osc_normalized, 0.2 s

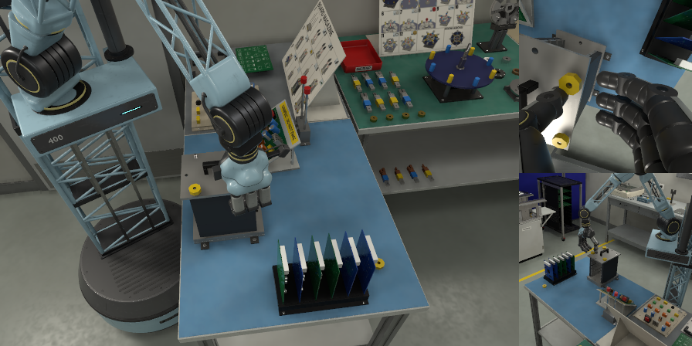R 585 267 228, -12 3 -99, 97 -19 -12, 39, tips 0 -65 176, 30 -3 169, 0 -3 168, -30 -3 168. Base. Camera 1076 31 928, -58 33 -75, 53 85 -4

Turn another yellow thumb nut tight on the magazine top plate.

[0.039, 0.088, -0.001, 0.000, 0.000, 0.000, 0.33, 0.000, -0.058, -0.008, 0.000, 0.000, 0.000, 0.000, 0.000, 0.000, 0.000, 0.000, 0.000, -0.001, 0.000, 0.003]
